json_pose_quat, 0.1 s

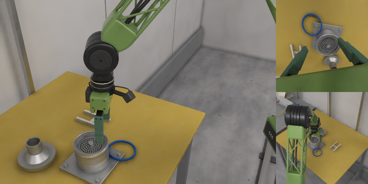R 784 61 132, 5 3 -100, 9 100 3, 98. Camera 694 715 692, -2 -83 -55, -100 2 1
{"arm": {"position": [0.784, 0.061, 0.132], "rotation": [0.023, 0.046, 0.999, 0.015], "gripper": 0.098}}

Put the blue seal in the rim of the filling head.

{"arm": {"position": [0.762, 0.050, 0.129], "rotation": [0.030, -0.028, 0.999, 0.017], "gripper": 0.104}}
